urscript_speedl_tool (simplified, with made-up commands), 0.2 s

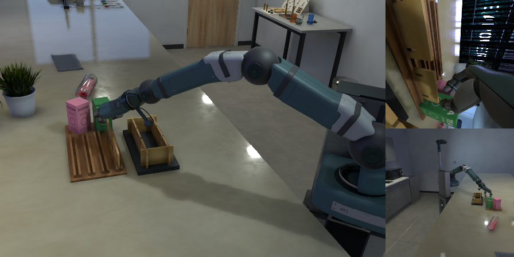R -259 616 1176, -25 66 70, -94 0 -33, 17, tips 15 30 124, 24 63 125, 6 63 125. Base. Camera 1712, 2 48 88, 100 -5 0

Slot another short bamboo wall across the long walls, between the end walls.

speedl(in_tool([0.004, 0.000, 0.004, 0.01, -0.01, -0.01]), a=5)
rq_move(209)
set_thumb([0.000, 0.000, 0.000])
set_index([0.000, 0.000, 0.000])
set_middle([0.000, 0.000, 0.000])
set_base([0.000, 0.000, 0.00])
